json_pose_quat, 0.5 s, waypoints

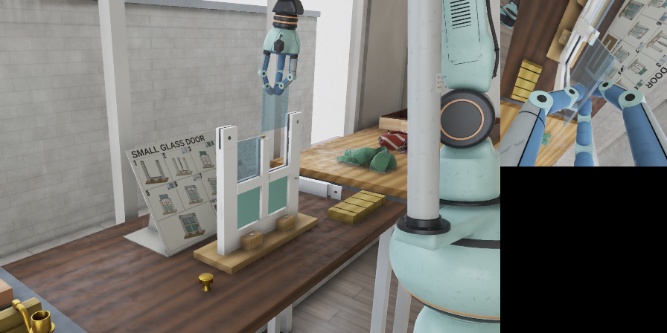R 377 169 400, 13 3 -99, 96 26 13, 6, tips 0 -6 146, 11 8 148, -11 8 148. Base. Camera -501 882 525, 78 -56 -28, -58 -81 1
{"arm": {"position": [0.377, 0.169, 0.400], "rotation": [0.043, 0.605, 0.794, 0.050], "gripper": 0.006, "thumb": [0.000, -0.006, 0.146], "index": [0.011, 0.008, 0.148], "middle": [-0.011, 0.008, 0.148]}, "base": [0.000, 0.000, 0.000]}

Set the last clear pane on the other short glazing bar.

{"arm": {"position": [0.381, 0.156, 0.396], "rotation": [0.052, 0.604, 0.793, 0.055], "gripper": 0.009, "thumb": [0.000, 0.015, 0.132], "index": [0.002, -0.011, 0.138], "middle": [-0.002, -0.012, 0.138]}}
